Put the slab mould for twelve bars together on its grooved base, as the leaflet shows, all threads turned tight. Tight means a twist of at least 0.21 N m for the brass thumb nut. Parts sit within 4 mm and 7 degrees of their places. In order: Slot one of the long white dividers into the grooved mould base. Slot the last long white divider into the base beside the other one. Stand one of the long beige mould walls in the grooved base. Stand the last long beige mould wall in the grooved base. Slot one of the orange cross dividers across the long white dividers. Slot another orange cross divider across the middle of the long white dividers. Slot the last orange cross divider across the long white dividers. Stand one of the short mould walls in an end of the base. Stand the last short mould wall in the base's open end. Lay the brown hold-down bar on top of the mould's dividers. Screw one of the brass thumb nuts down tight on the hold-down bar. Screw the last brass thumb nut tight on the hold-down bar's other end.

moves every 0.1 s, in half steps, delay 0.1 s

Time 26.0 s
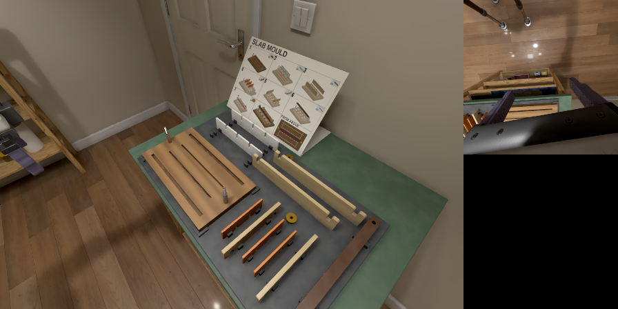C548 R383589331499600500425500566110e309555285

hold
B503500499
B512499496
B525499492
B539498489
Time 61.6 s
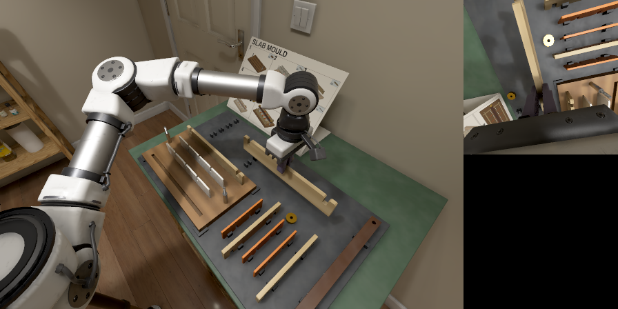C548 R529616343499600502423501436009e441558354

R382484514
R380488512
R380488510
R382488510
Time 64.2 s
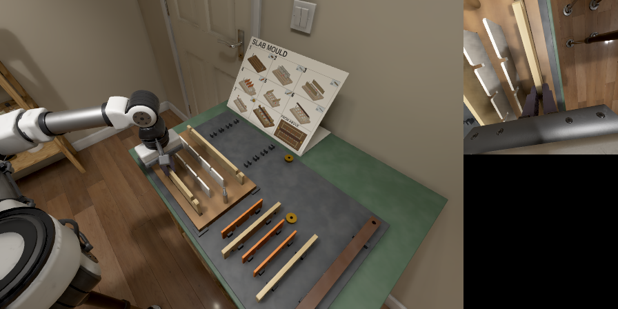C548 R448630351499600500423499436009e361576327

R502506500504500502500
R502510500504500502500
R500512500
R500510498
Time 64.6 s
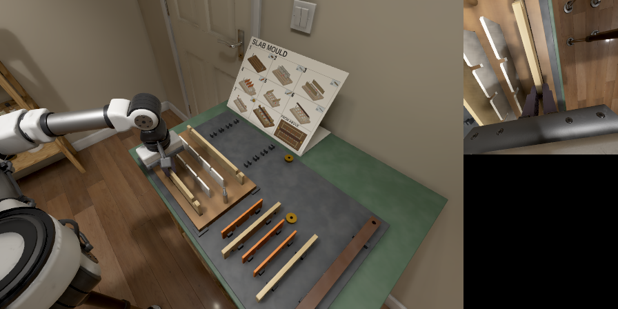C548 R449632351498600502423500436009e362575327

R502506496
R502506498
R500508500498500498500
R500512502
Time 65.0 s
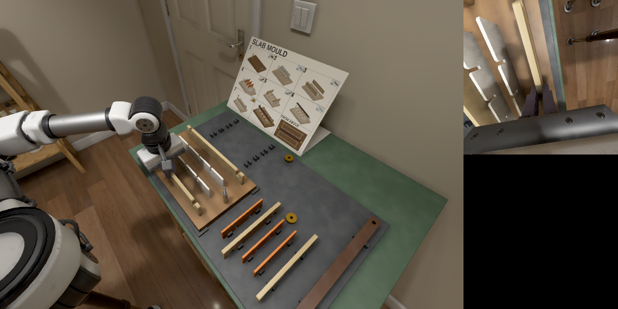C548 R449633351498600502423500436009e362576327

R500512502498500498500
R500506502498500498500
R500502500
hold
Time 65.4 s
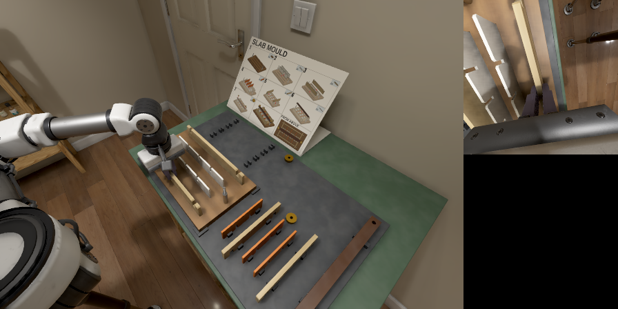C548 R449635351499600501423500436009e361578327

hold
R500502500500500500512
hold
hold
hold
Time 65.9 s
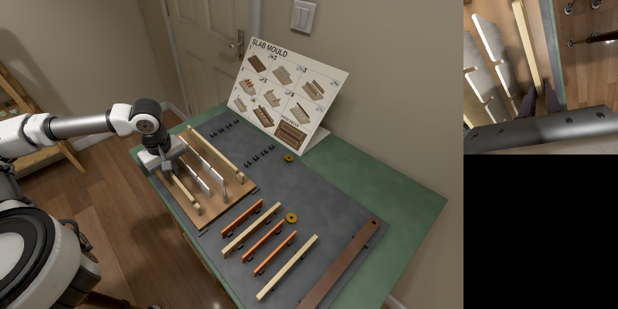C548 R449635351499600501423500436021e361578327

R500490500
R500474500
R502446498500498500500
R508420494500494500500
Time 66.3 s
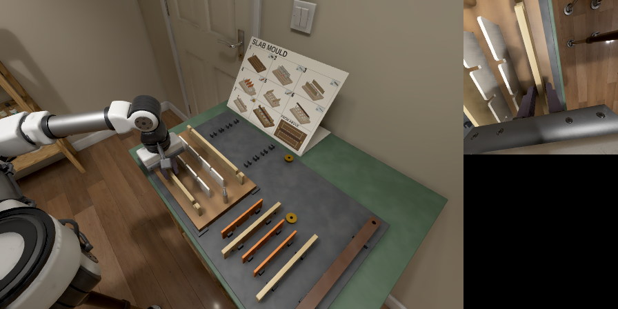C548 R449632351499600501423500436021e361577327

R522416482500486500500
R543434467500474500500
R559462455500464500500
R567486451500460500500
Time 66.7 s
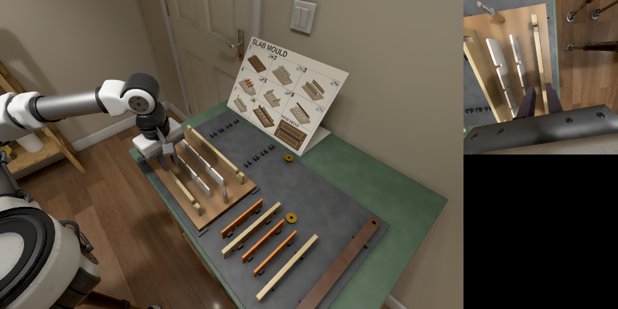C548 R455617347499600501432500426021e365568328

R569500449498460500500
R569504449498460500500
R567504451500458498500e563472539
R565504451500458498500e567492545
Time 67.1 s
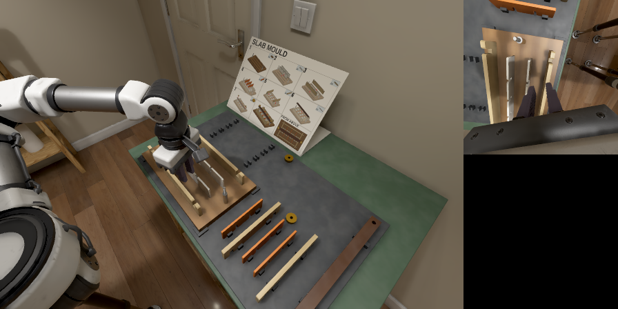C548 R468616337498600501455500411021e376558335

R567504451500458498500e573508551
R567506451500460500500e581510551
R567504451500460500500e585496541
R567504451500458500500e587500540
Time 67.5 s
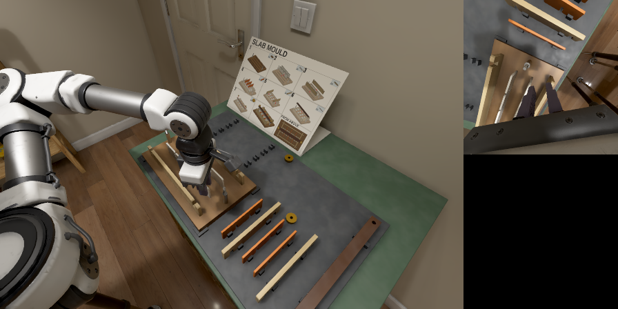C548 R481617326499600501482501402021e391558345

R567504451500458498500e589502534
R567504451500458498500e594498526
R567504451500458500500e598502524
R567502449500458500500e598500518
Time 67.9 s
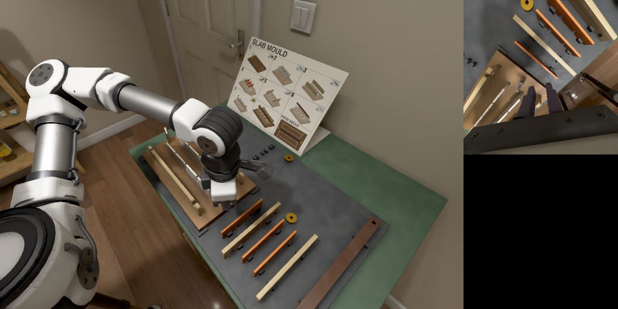C548 R495618317499600501511501401021e409557351

R569504451500460498500e598506514
R567504451500460498500e598512510
R567504451500458500500e596506504
R567504451500458500500e594496494
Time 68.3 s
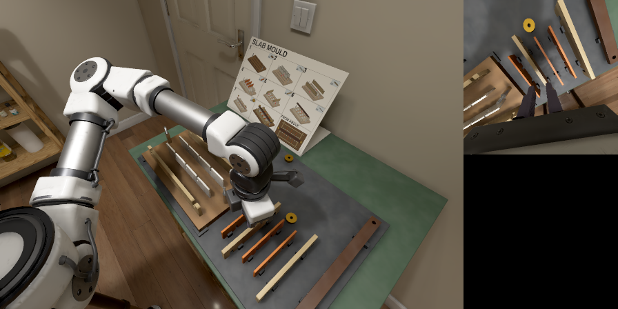C548 R508619306499600501538501408021e429558354

R563514455500462500500e590514494
R557530459500466498500e580528495
R541544469500474498500e560528497
R524546482500484498500
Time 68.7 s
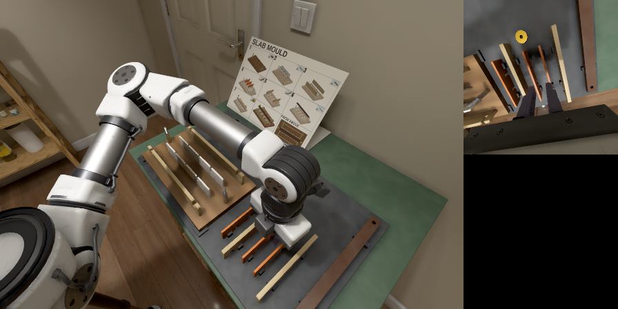C548 R520623297499600501561502420021e448560353

R510538492
R504530498500498500500
R502520498
R502512498
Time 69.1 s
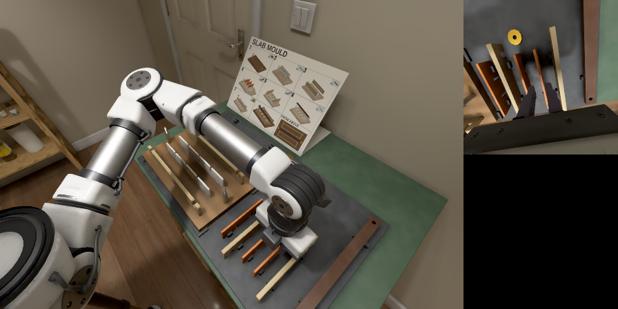C548 R522631296499600501564502423021e453564353

R500508500
hold
hold
hold
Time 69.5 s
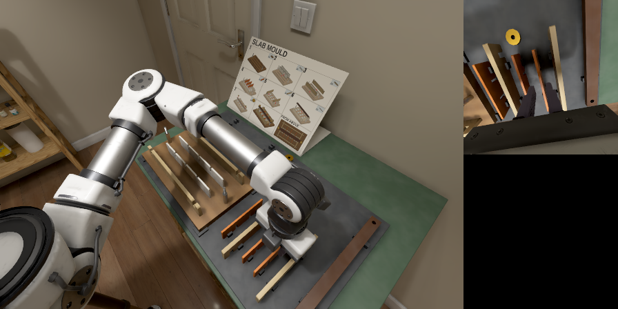C548 R523632296499600501564502423021e454564353

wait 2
R500510498498500500500
R500520496498500498500
R500532496
R502534498
R500530500
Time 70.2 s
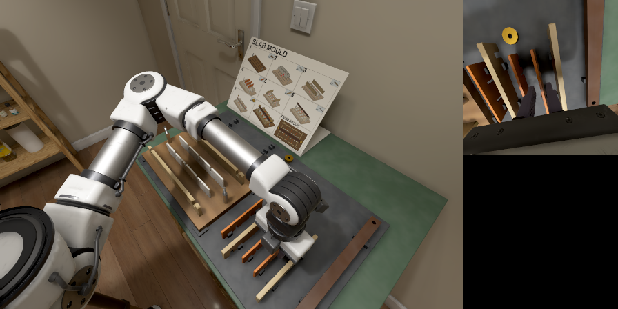C548 R523635295500600500564501423021e454566354

R500522500
hold
hold
hold
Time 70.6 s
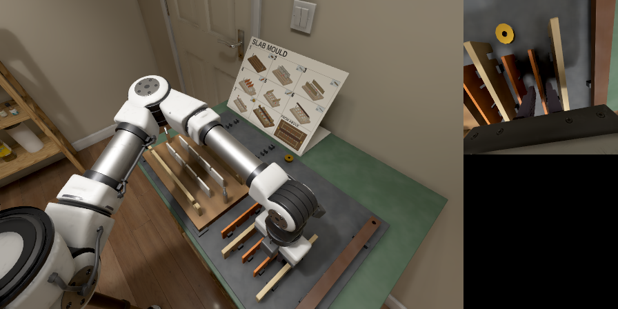C548 R522640295500600500564501423021e454568354

R500500500500500500479
hold
hold
hold
hold
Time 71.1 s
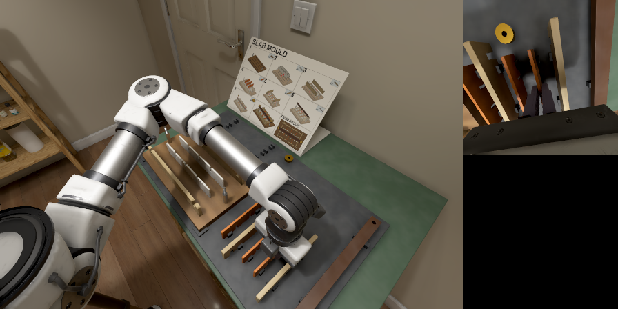C548 R522640295500600500564501423004e454568354

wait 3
R500482500
R500462502
R498434504
R492416510
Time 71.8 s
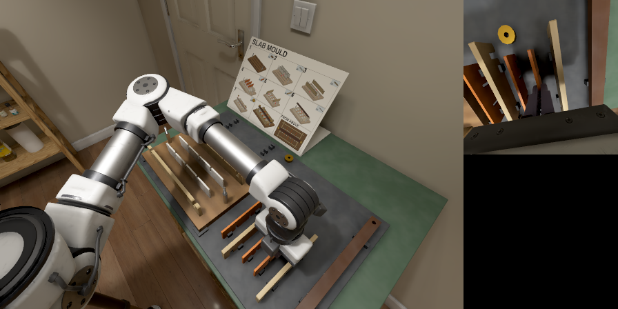C548 R523638295500600500564501423004e454567354

R474410528
R455420549
R439444569e400494512
R429466581e388512512
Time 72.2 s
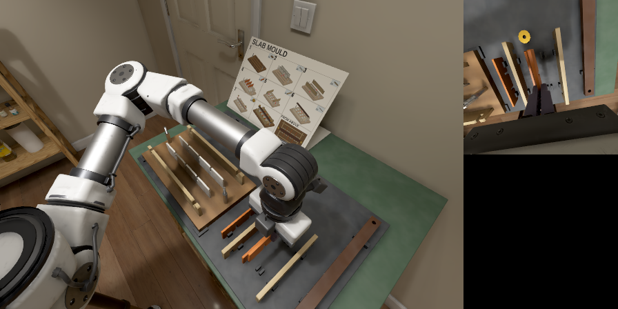C548 R518620300500600500564500423004e444559354

R424480587
R424482589
R424484587
R424484587
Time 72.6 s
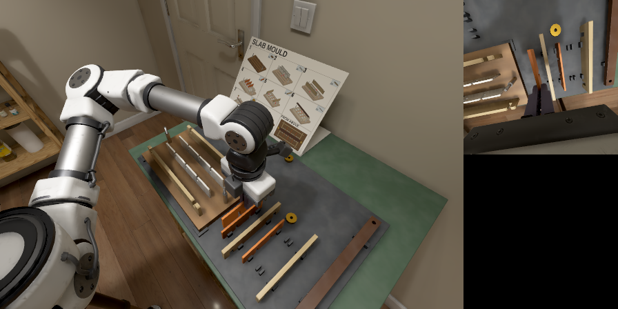C548 R504614317500600500564500423004e421562355

R424484587502500502500
R424484587
R424486587e411502466
R427492583e415486459
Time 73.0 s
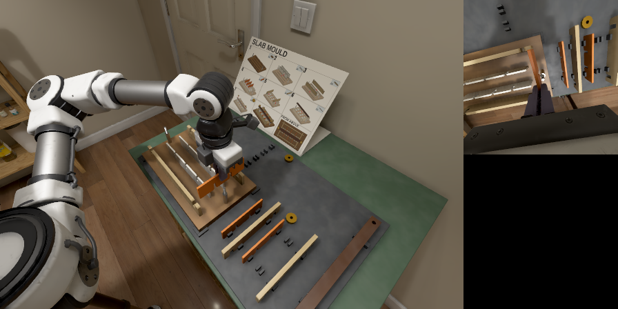C548 R489611335499600500564501423004e400566352

R439512571
R453532555
R473542534
R486540518
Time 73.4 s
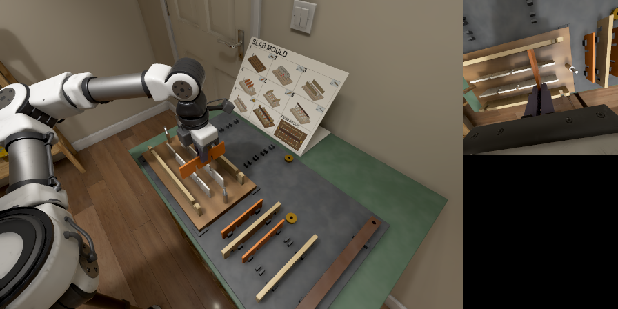C548 R476613349499600500564501423004e386567345

R496530504
R498522502
R500514500
R500510500
